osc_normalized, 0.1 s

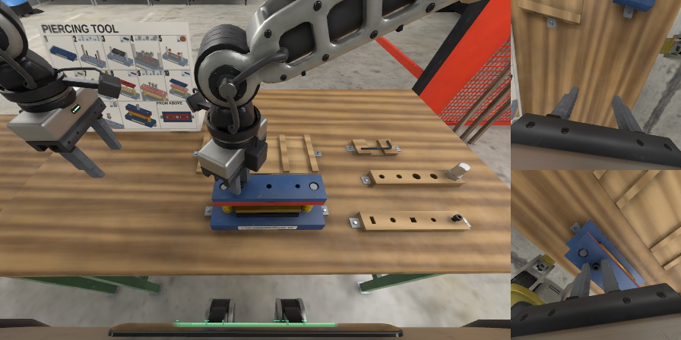R 317 30 988, 1 1 -100, 87 -49 0, 20. L 358 290 1013, 0 0 -100, -100 0 0, 62. Base. Head 0 52. Camera 115 0 1284, 62 0 -79, 0 -100 0

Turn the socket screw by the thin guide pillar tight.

[0.000, 0.000, 0.000, 0.000, -0.001, 0.010, 0.99, 0.000, 0.000, 0.000, 0.000, 0.000, 0.000, -0.13, 0.000, 0.000, 0.000, 0.000, 0.000]
